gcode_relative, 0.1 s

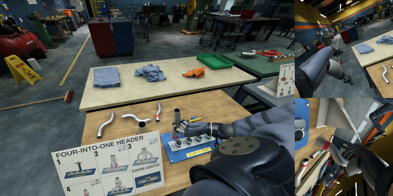R 332 -369 963, 96 3 -27, -3 100 0, 26, tips 15 27 124, 24 68 125, 6 67 125, -10 43 56, -22 42 51. L 559 321 1323, 33 -38 -87, -89 20 -42, 96, tips 15 12 123, 21 -106 124, 4 -106 125, -13 -107 122, -28 -104 102. Base. Head -32 42. Camera 121 -44 1450, 64 -39 -66, -53 -85 0

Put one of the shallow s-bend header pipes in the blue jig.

T1 G91 G1 X-13.9 Y-15.3 Z1.7 A1.3 B-2.0 C0.2 S10.5
